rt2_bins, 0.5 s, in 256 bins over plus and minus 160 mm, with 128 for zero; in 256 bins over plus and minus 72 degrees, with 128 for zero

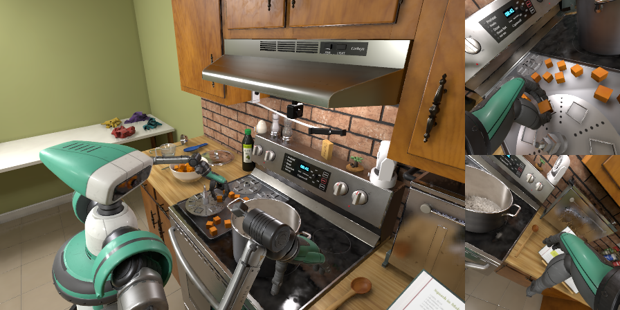R 329 -497 284, 0 0 -100, 100 0 0, 96, tips 15 -12 123, 21 106 124, 4 106 125, -13 107 122, -28 104 102. L 541 168 49, -10 -19 -98, -87 49 0, 23, tips 15 -27 124, 24 -65 125, 6 -65 125, -11 -43 56, -22 -42 51. Base. Camera -17 -777 784, 51 75 -42, 82 -57 -3

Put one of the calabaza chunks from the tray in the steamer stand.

0 128 128 128 128 128 128 0 128 128 128 128 128 128 128 128 128 128 128 128 128 128 128 136 130 148 131 126 134 158 128 133 128 128 123 128 128 122 128 128 129 130 127 127 130 128 128 128
